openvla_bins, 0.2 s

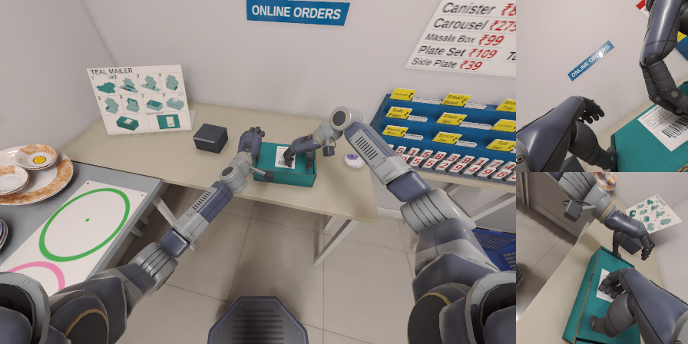R 154 -25 705, 9 66 75, -93 -21 29, 49, tips 15 16 124, 22 79 125, 4 81 125, -12 79 122, -27 80 109. L 6 -109 746, 22 -12 97, -19 97 16, 60, tips 16 -10 122, 21 -86 126, 4 -86 125, -12 -86 122, -27 -88 109. Base. Head 0 50. Camera 1470, 0 -64 -77

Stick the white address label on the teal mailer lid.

128 128 128 128 128 128 123 128 128 128 128 128 128 128 126 128 128 128 128 128 128 128 128 128 128 128 128 128 200 127 129 128 128 128 128 128 128 128 128 128 128 128 128 128 128 128 128 128 128
